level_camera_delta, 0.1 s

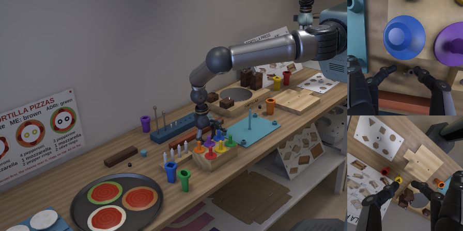R 646 626 1943, 0 100 0, -14 0 -99, 25, tips 0 -22 144, 23 101 131, 0 21 146, -23 98 133. L 89 920 1456, 13 99 -3, -71 7 -70, 36, tips 0 28 145, 23 -100 131, 0 -26 146, -23 -102 130. Base. Camera 949, -4 47 88, 100 8 0

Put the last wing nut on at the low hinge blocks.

R500500500500500500501t500500500i500503498m500500500r500505495 L498505501500500500501t500500500i500497497m500500500r500499499 B500500500
